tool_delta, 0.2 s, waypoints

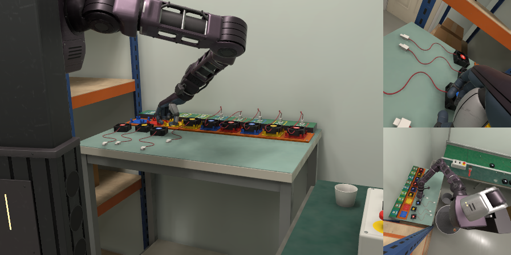R -94 335 1317, -11 99 -9, -82 -4 57, 12, tips 14 22 90, 14 57 91, 5 37 62, -8 34 55, -18 33 50. Base. Camera 379, -1 25 97, 100 3 0

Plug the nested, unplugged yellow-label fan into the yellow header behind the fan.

R504495505500500499501t500500500i500500500m500500499r500500499l500500500 B500500500
